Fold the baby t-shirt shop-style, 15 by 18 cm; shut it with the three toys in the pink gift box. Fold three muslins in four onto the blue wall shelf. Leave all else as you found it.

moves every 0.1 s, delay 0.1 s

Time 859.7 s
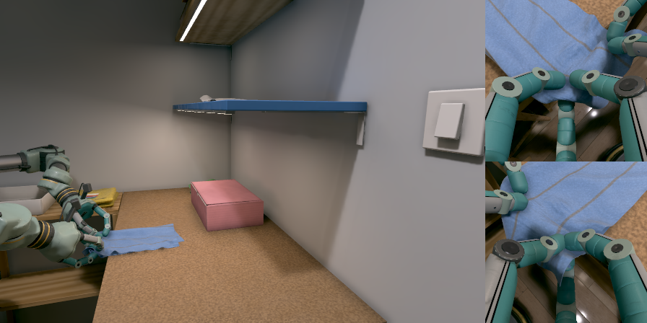C510 R403595436537557573564541435000t500493644i507501643m492505645e380540326 L397594456573557463486459410006t500513644i509495643m491495643e314551536

L496498500i507495503
hold
hold
hold
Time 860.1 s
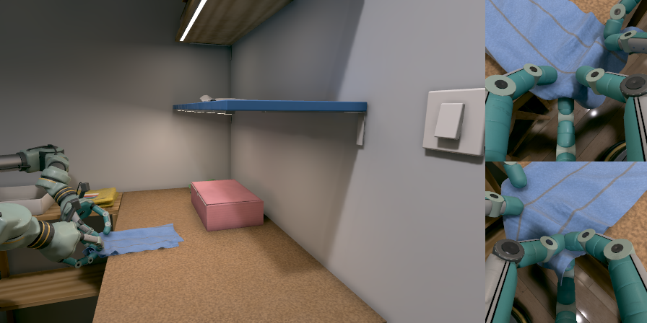C510 R403595436537557573564541435000t500493644i507501643m492505645e380540326 L396593456573557463486459410024t500520646i517490646m483490646e314550536

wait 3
Lt500499500i498502499m502501500
Lt500495498i494504497m506503497
L499499499t500499500i499501500m500501500
Lt500495498i494504497m506504497
L499500499t500489495i485508492m514508492
L499500499t500480489i476514483m524514483
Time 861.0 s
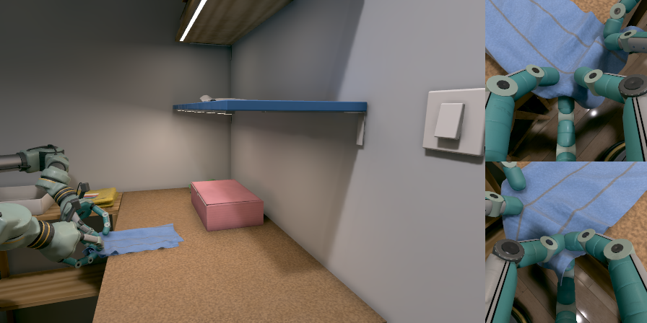C510 R403595436537557573564541435000t500493644i507501643m492505645e380540326 L396593456573557463486459410017t500518645i514492645m486492645e314551536

L498501499t500483490i479512485m521512485
Lt500486493
L498500500m519510487
L498500500
